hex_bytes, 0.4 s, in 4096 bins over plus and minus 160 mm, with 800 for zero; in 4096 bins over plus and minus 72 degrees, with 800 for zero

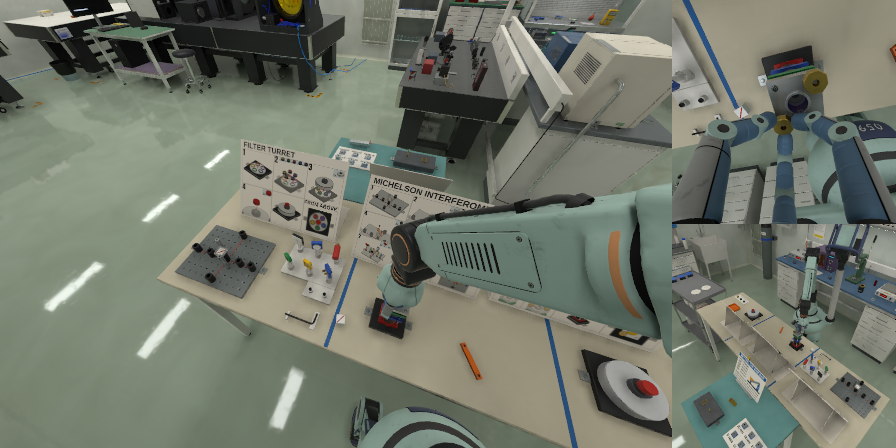R 132 536 191, 0 100 0, 45 0 -89, 17, tips 0 -17 147, 13 10 147, -14 9 147. Base. Camera 699, 0 78 63, 100 0 0

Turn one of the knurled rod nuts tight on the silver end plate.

800800800800800800CF780079780685C8448097A2840810800800800
